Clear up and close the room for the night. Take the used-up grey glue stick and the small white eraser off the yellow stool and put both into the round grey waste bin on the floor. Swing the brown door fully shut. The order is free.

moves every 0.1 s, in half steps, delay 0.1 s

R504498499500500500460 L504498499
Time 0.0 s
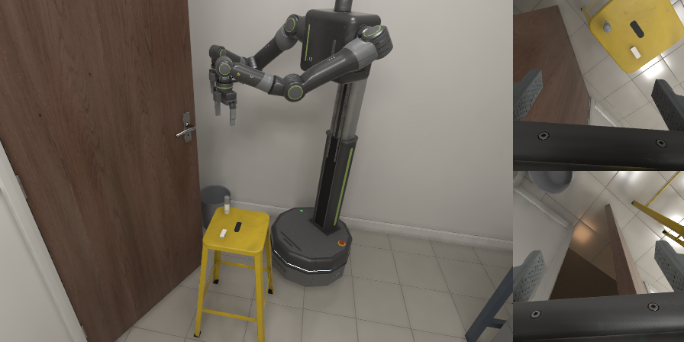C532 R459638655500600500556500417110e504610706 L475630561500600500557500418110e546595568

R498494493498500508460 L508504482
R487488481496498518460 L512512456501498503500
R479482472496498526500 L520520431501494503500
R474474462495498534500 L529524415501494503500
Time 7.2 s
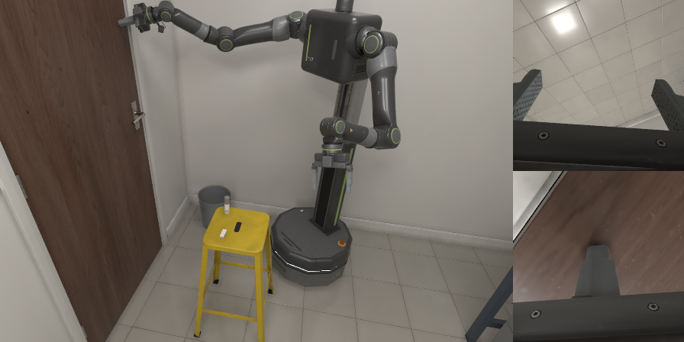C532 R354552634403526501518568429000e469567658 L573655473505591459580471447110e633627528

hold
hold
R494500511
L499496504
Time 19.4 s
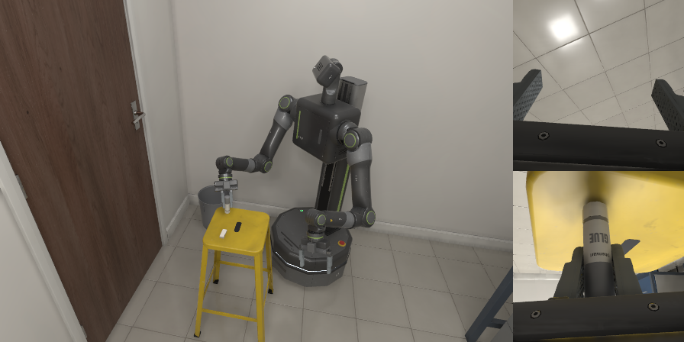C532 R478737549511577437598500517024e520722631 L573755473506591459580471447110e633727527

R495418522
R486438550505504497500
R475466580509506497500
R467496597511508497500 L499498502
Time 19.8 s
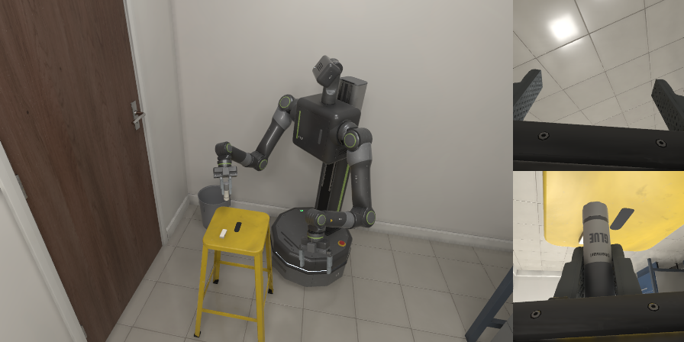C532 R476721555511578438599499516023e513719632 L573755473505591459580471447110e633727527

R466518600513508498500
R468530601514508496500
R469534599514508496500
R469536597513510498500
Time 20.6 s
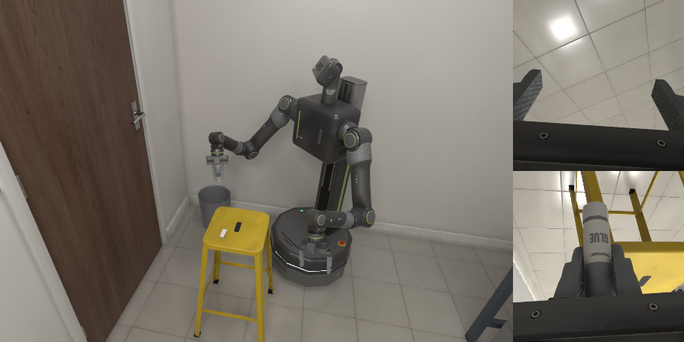C532 R462731598507588453600493502023e503720668 L573755473505591459580471447110e633727527

R475536599515510499500
R475536599513510498500
R477536600513510498500
R479534600513510498500
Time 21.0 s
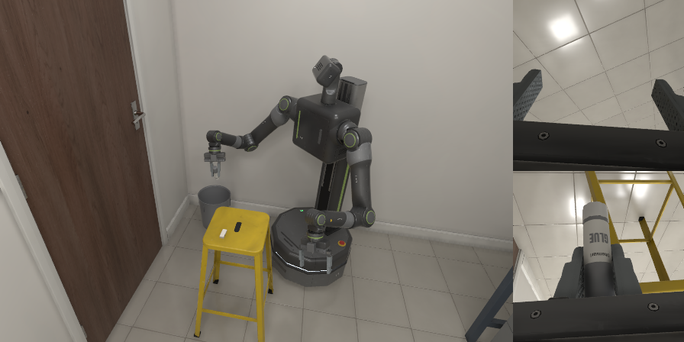C532 R456740620505593463599492494023e503718686 L573755473506591459580471447110e633727527

R479532600515510499500
R479532600515510500500
R481532601513510500500
R482532603513510500500
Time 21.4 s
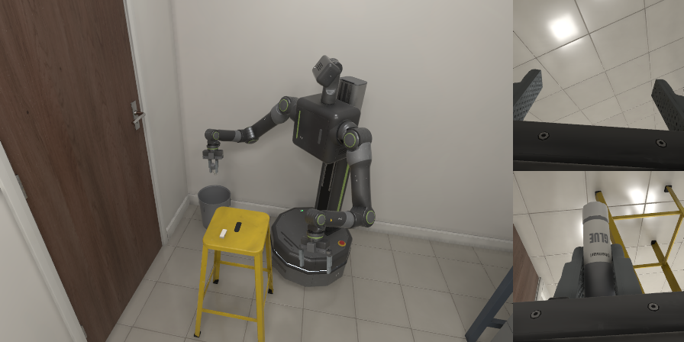C532 R451747642504596472599492486023e504712702 L573755473506591458580471447110e633727527

R483530601513510500500
R484530602513510500500
R484528602513510500500
R486526603513510500500
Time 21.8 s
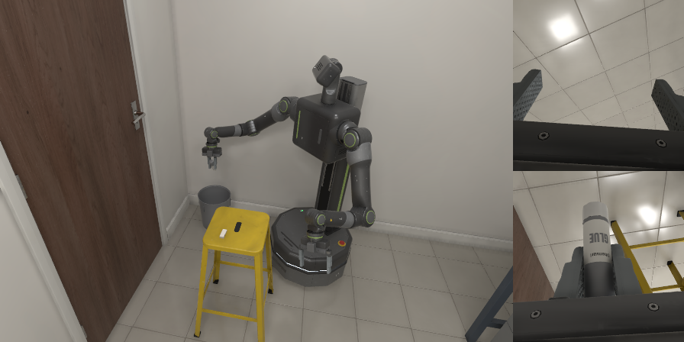C532 R447755665503598481597493477023e507706714 L573755473506591458580471447110e633727527

R488526603515510500500
R488526603514512502500
R490524604512512502500
R491522600512510502500
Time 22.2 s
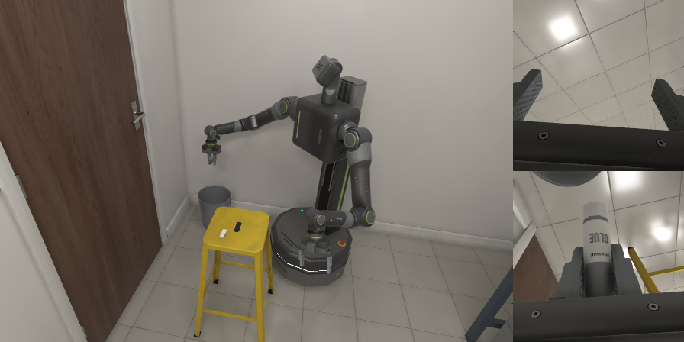C532 R443761688502600490595495469023e509700723 L573755473506591458580471447110e632727527

R494520592512510502500
R497516577510508501500
R498510558508506502500
R500504532
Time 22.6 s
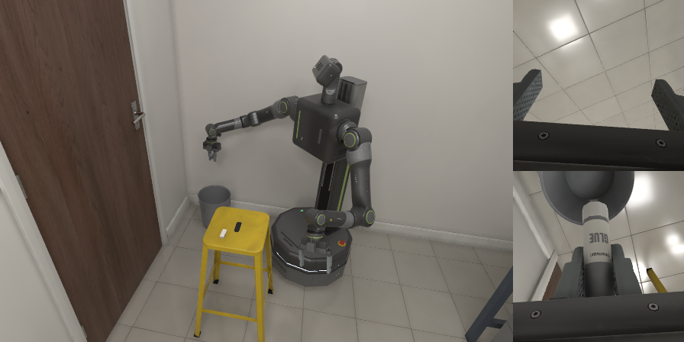C532 R442766708501600498592499462023e511696727 L573755473506591458580471447110e632727527

hold
hold
hold
hold
hold
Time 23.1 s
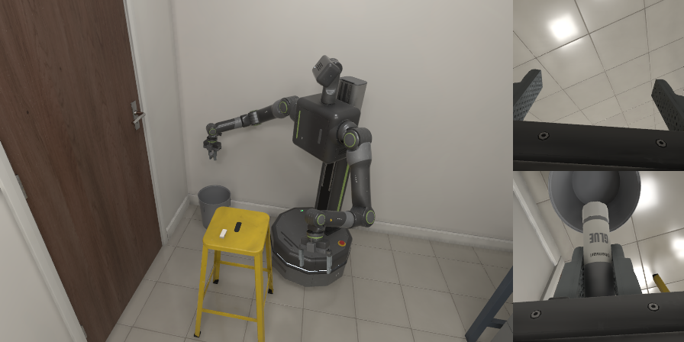C532 R441767712500600500592500460023e511696728 L573755473506591458580471447110e632727527

R501496496
R502496494
hold
hold
R502498501
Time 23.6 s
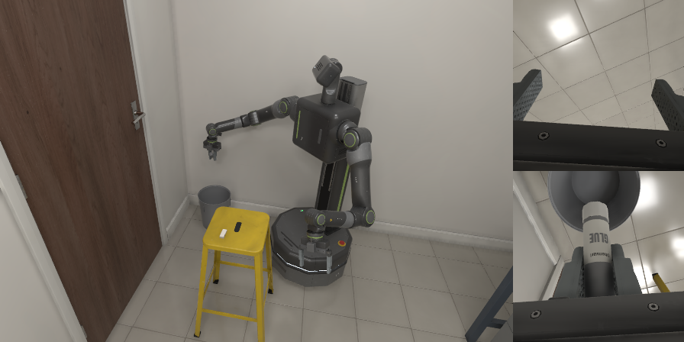C532 R441767711500600500592500460023e511696728 L573755473506591458580471447110e632727527

R502502501 L502504501
R502508501e499512497 L502510501e498512499
R502518501e498524499 L503520499e498522499
R503526499e498532499 L503530499e499532497
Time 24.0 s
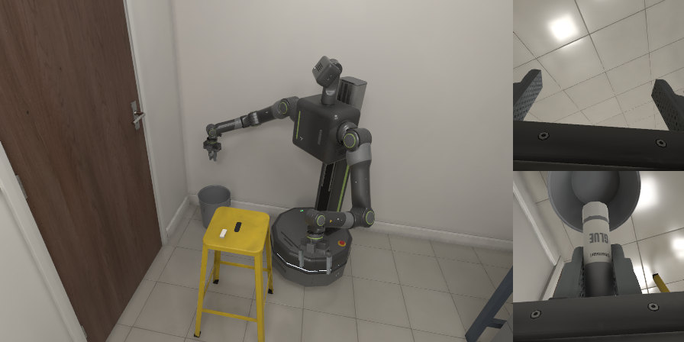C532 R441769712500600500592500460023e511697728 L573757473506591458580471447110e632728528

R503534499e499540497 L502536501e498538499
R502542501e497546495 L502544501e497542503
R502550501e499550491 L502552501e496544505
R500546500e498546493 L503548499e497542503
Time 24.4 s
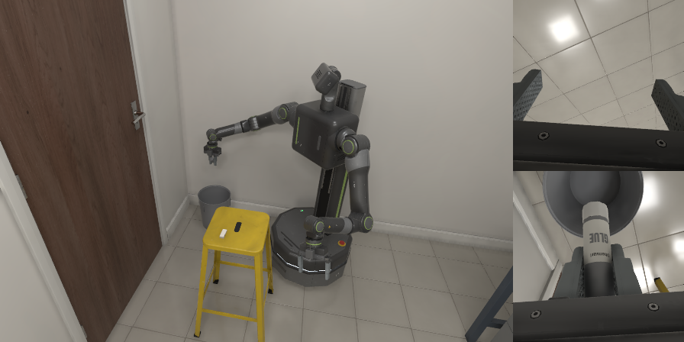C532 R442778711500600500592500460023e511705728 L573766473506591458580471447110e632736528

R500538500e499542497 L501540498e498540499
R502534501e498540499 L500538500e496540499
R503536499e498540499 L502540501e498540499
R503536499e498540499 L502538501e498540499
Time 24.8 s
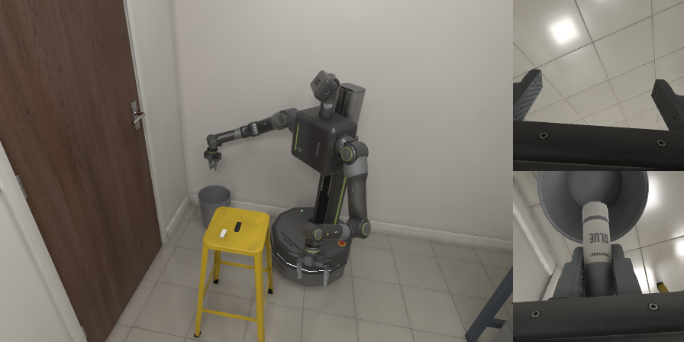C532 R441787712500600500592500460023e511715727 L573775473506591458580471447110e632745528

R502538501e499542497 L503538499e498540499
R502536501e498540499 L503538499e498540499
R502538501e499542497 L502540501e498540499
R502536501e499540497 L502540501e498540499
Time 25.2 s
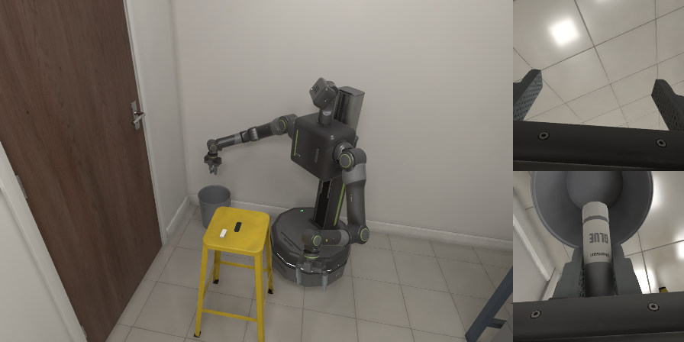C532 R442796711500600500592500460023e511724727 L573784473506591458580471447110e632754528

R501538498e499542497 L500540500e497540501
R501536498e499540497 L500538500e496540499
R502538501e499542497 L502540501e498540499
R502534501e498540499 L503538499e498540499
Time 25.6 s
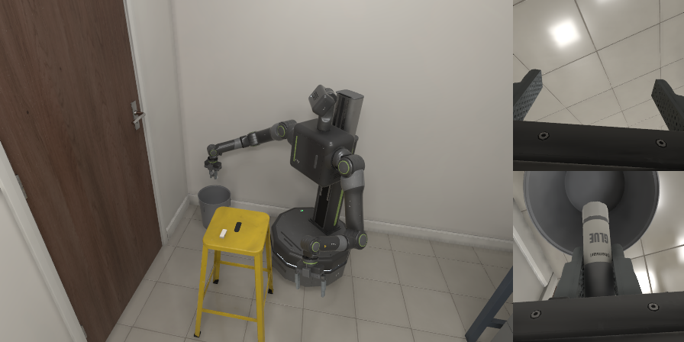C532 R441805711500600500592500460023e511733727 L573793473506591458580471447110e632763528

R502536501e498540499 L503538499e498540499
R502536501e499540497 L500538500e498540499
R502536501e499540497 L500538500e498540499
R501536498e499542497 L502540501e498540499
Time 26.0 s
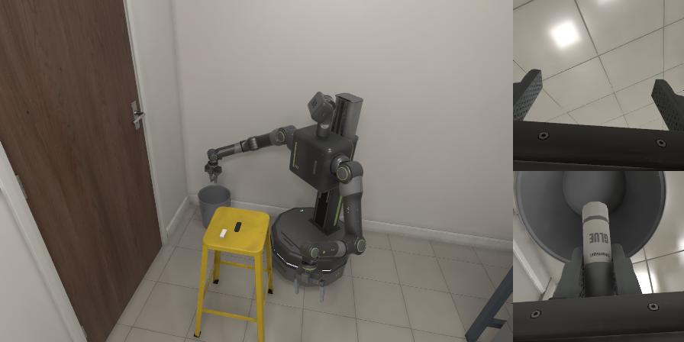C532 R442814712500600500592500460023e511741727 L573802473506591458580471447110e632771528

R501536498e499542497 L502540501e498540499
R500538500e499542497 L502538501e498540499
R502536501e499540497 L500538500e498540499
R502534501e498540499 L501538498e498540499
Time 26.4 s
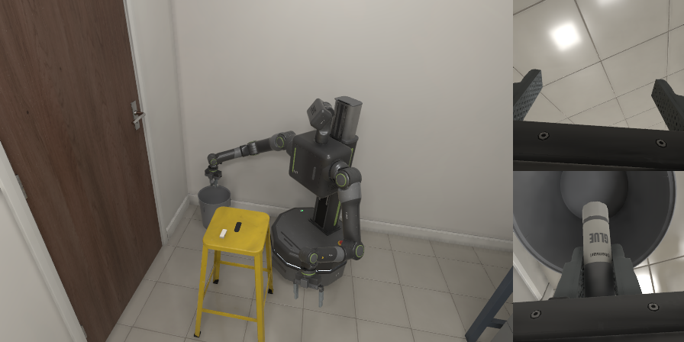C532 R442823712500600500592500460023e511750727 L573811473506591458580471447110e632780528

R502530501e499536502 L501532498e497538495
R500522500e499530504 L502522501e498532493
R500510500 L502512501e499518497
hold
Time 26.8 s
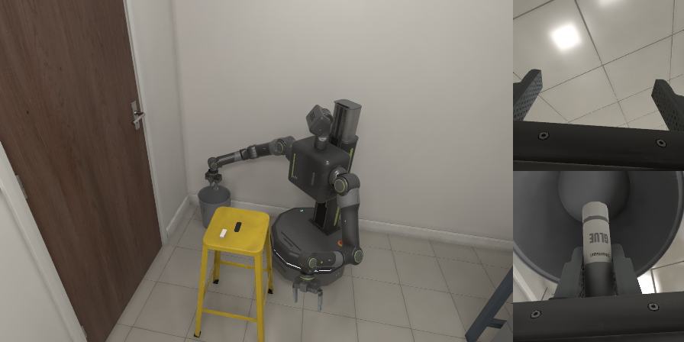C532 R441829712500600500592500460023e511758728 L573817473506591458580471447110e632788528

hold
hold
hold
hold
R504522514
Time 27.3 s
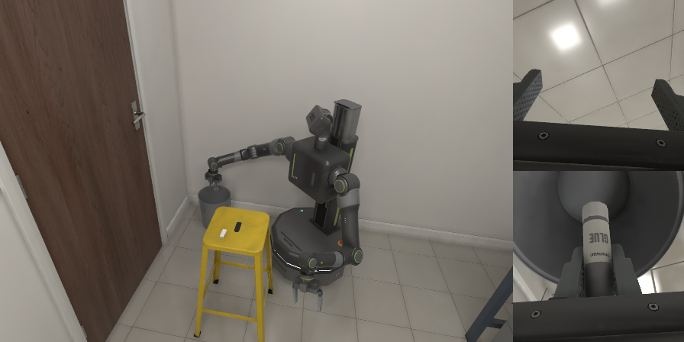C532 R441829712500600500592500460023e511758728 L573817473506591458580471447110e632789527

R506546527
R504564527
R502574520
R501580511
